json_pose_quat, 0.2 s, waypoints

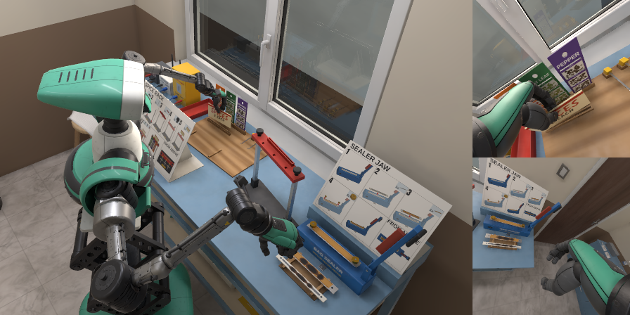R 436 -452 461, 0 -1 -100, 100 1 0, 38, tips 15 21 124, 23 73 126, 6 73 125, -10 40 66, -21 39 59. L 434 639 119, 4 -5 -100, -80 -59 0, 0, tips 16 -39 124, 23 -53 125, 8 -52 125, -10 -41 57, -22 -40 52. Base. Camera 202 -1042 1317, 14 73 -66, 99 -15 4
{"right": {"position": [0.436, -0.452, 0.461], "rotation": [0.003, 0.702, 0.712, 0.000], "gripper": 0.038, "thumb": [0.015, 0.021, 0.124], "index": [0.023, 0.073, 0.126], "middle": [0.006, 0.073, 0.125], "ring": [-0.010, 0.040, 0.066], "little": [-0.021, 0.039, 0.059]}, "left": {"position": [0.434, 0.639, 0.119], "rotation": [0.016, 0.893, -0.450, 0.028], "gripper": 0.000, "thumb": [0.016, -0.039, 0.124], "index": [0.023, -0.053, 0.125], "middle": [0.008, -0.052, 0.125], "ring": [-0.010, -0.041, 0.057], "little": [-0.022, -0.040, 0.052]}, "base": [0.000, 0.000, 0.000]}

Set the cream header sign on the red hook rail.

{"right": {"position": [0.436, -0.452, 0.460], "rotation": [0.001, 0.705, 0.709, 0.002], "thumb": [0.016, 0.020, 0.123], "middle": [0.006, 0.074, 0.125]}, "left": {"position": [0.440, 0.617, 0.129], "rotation": [0.014, 0.892, -0.450, 0.032], "thumb": [0.017, -0.057, 0.116], "index": [0.021, -0.045, 0.121], "middle": [0.006, -0.042, 0.120], "ring": [-0.010, -0.041, 0.056], "little": [-0.022, -0.041, 0.051]}}
